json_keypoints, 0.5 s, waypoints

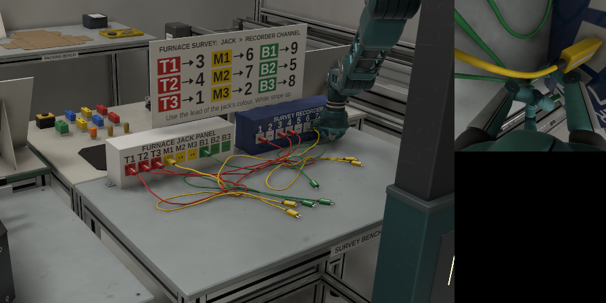R 543 -330 14, 43 -37 -82, 62 -54 57, 38, tips 0 29 107, 22 13 153, -23 13 152. Base. Camera -776 1017 730, 76 -53 -39, -56 -82 3
{"arm": {"points": [491.6, -285.1, 112.8, 525.1, -314.2, -2.3, 561.1, -345.1, 30.4], "thumb": [0.0, 29.5, 106.5], "index": [21.8, 12.6, 152.8], "middle": [-23.0, 13.3, 152.2]}, "base": [0.0, 0.0, 0.000]}

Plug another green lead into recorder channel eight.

{"arm": {"points": [490.0, -285.9, 109.8, 522.0, -313.6, -6.0, 557.4, -344.8, 25.0], "thumb": [0.0, 29.8, 106.3], "index": [21.6, 12.5, 152.8], "middle": [-22.2, 12.5, 152.0]}, "base": [0.1, 0.0, 0.000]}
